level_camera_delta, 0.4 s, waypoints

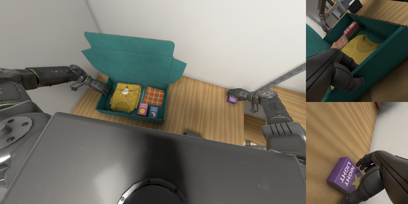R 587 660 332, 34 90 28, -78 10 62, 71, tips 13 -2 105, 18 81 105, 3 82 105, -10 82 102, -23 80 90. L -340 625 342, 4 100 -1, -98 4 22, 5, tips 13 -31 104, 18 -49 105, 3 -49 104, -11 -48 102, -24 -48 92. Base. Camera 1490, 0 91 41, 100 0 0

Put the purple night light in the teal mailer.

R500510500500500501499t500500500i500499501m500499500r500500500l499503498 L500500500500500500495t501487496i500507498m500504498r500502499l501502499 B500500500
